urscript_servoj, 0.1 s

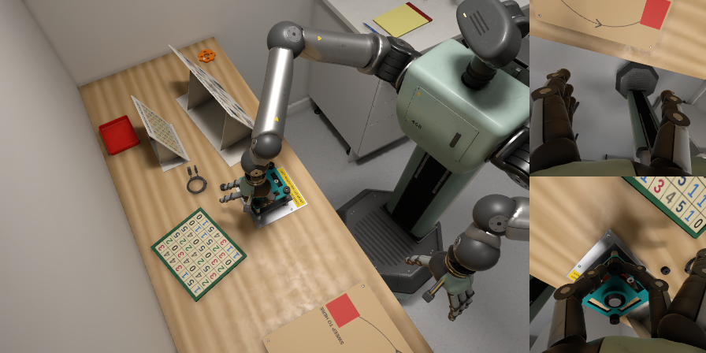R joints 119 28 -131 90 -64 22 -163, 599 -230 121, 3 -3 -100, 66 -75 5, 20, tips 0 -24 144, 23 103 128, 0 14 148, -23 103 128. L joints 151 47 -132 120 -78 36 -118, 440 281 278, 0 0 -100, 0 -100 0, 126, tips 0 76 145, 23 -74 147, 0 -74 147, -23 -74 147. Torso joints 698. Base. Camera 888 264 1222, -29 -43 -86, -80 61 -4
servoj([2.0683, 0.4835, -2.2842, 1.5666, -1.1174, 0.3889, -2.8383]) # right
rq_move(214) # right
set_thumb([0.000, -0.024, 0.144]) # right
set_index([0.023, 0.103, 0.128]) # right
set_middle([0.000, 0.014, 0.148]) # right
set_ring([-0.023, 0.103, 0.128]) # right
servoj([2.6298, 0.8248, -2.3007, 2.0958, -1.3582, 0.6264, -2.0596]) # left
rq_move(0) # left
set_thumb([0.000, 0.076, 0.145]) # left
set_index([0.023, -0.074, 0.147]) # left
set_middle([0.000, -0.074, 0.147]) # left
set_ring([-0.023, -0.074, 0.147]) # left
set_torso([0.698])
set_base([0.000, 0.000, 0.0000])

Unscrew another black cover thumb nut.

servoj([2.0679, 0.4832, -2.2818, 1.5680, -1.1189, 0.3894, -2.8286]) # right
rq_move(244) # right
set_thumb([0.000, -0.023, 0.144]) # right
set_middle([0.000, 0.011, 0.146]) # right
set_base([0.000, 0.000, 0.0003])
